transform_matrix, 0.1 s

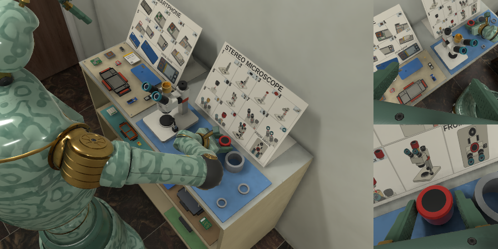R 559 -315 39, 75 -34 -58, -41 -91 0, 58. L 453 175 496, 40 -46 -80, -85 -50 -14, 110. Base. Camera -123 -657 1139, 48 37 -80, 61 -79 0
right matrix: 0.526 -0.409 0.746 0.559 -0.233 -0.912 -0.336 -0.315 0.818 0.003 -0.575 0.039; gripper: 0.058
left matrix: 0.337 -0.853 0.399 0.453 -0.733 -0.504 -0.456 0.175 0.590 -0.139 -0.795 0.496; gripper: 0.110
base: 0.000 0.000 0.000

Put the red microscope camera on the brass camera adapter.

right matrix: 0.524 -0.417 0.742 0.559 -0.238 -0.909 -0.343 -0.315 0.818 0.003 -0.575 0.039; gripper: 0.018
left matrix: 0.337 -0.853 0.399 0.453 -0.733 -0.504 -0.457 0.175 0.591 -0.139 -0.795 0.496
